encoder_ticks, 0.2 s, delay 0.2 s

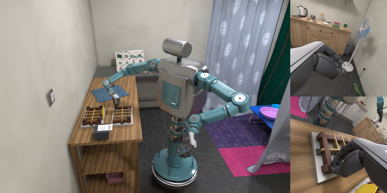R joints 27 71 -38 68 -66 84 64, 336 -492 77, 0 0 -100, -13 99 0, 17, tips 15 28 124, 23 60 125, 6 61 125. L joints 82 81 -108 122 0 -62 172, 505 423 221, 78 -25 -57, -31 -95 0, 13, tips 15 -33 124, 21 -61 125, 4 -61 125. Torso joints 369. Base. Camera 1190 925 1020, -58 -67 -47, -75 66 -1
2357,2859,1610,2827,1294,3007,2780,17,15,28,124,23,60,125,6,61,125,2979,2974,823,3439,2050,1340,4004,13,15,-33,124,21,-61,125,4,-61,125,369,0,0,2048

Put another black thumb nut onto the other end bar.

2359,2854,1608,2817,1293,3013,2776,2,16,47,118,22,51,122,6,52,121,2979,2973,823,3440,2051,1339,4004,13,15,-33,124,21,-61,125,4,-60,125,369,0,0,2048
